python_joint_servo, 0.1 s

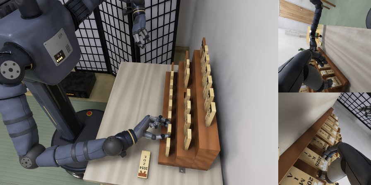R joints 21 30 -27 95 -80 27 29, 642 -101 903, 97 23 -6, -23 97 -1, 33, tips 15 22 124, 23 70 125, 6 69 126, -10 43 56, -22 42 51. L joints 125 99 -119 130 114 -56 -81, 407 303 997, 54 -6 -84, 10 99 0, 44, tips 15 -17 124, 24 -76 125, 7 -76 125, -9 -40 66, -21 -39 59. Torso joints 658. Base. Camera 708 -489 1585, -27 60 -76, 93 36 -5
right.servo_j([0.358, 0.524, -0.474, 1.662, -1.399, 0.464, 0.508])
right.gripper.move(0.033)
right.move_thumb(0.015, 0.022, 0.124)
right.move_index(0.023, 0.070, 0.125)
right.move_middle(0.006, 0.069, 0.126)
right.move_ring(-0.010, 0.043, 0.056)
right.move_little(-0.022, 0.042, 0.051)
left.servo_j([2.180, 1.731, -2.068, 2.273, 1.987, -0.981, -1.406])
left.gripper.move(0.044)
left.move_thumb(0.015, -0.017, 0.124)
left.move_index(0.024, -0.076, 0.125)
left.move_middle(0.007, -0.076, 0.125)
left.move_ring(-0.009, -0.040, 0.066)
left.move_little(-0.021, -0.039, 0.059)
torso.move(0.658)
base.move(0.000, 0.000, 0.000)

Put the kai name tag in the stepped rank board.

right.servo_j([0.357, 0.527, -0.475, 1.666, -1.401, 0.462, 0.511])
right.gripper.move(0.037)
right.move_thumb(0.015, 0.020, 0.124)
right.move_index(0.023, 0.073, 0.125)
right.move_middle(0.007, 0.073, 0.126)
right.move_ring(-0.011, 0.042, 0.057)
right.move_little(-0.021, 0.041, 0.052)
left.move_ring(-0.009, -0.040, 0.065)
